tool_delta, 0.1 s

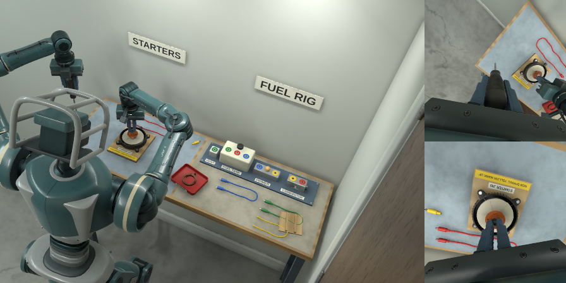R -229 1297 1248, 0 100 1, -100 0 -5, 8. L -456 1108 1268, 1 100 -1, 100 -1 8, 29. Base. Camera 1387, 6 73 68, 100 -9 0

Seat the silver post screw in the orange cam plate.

R498499498500500500497 L500500500500500500471 B500500500
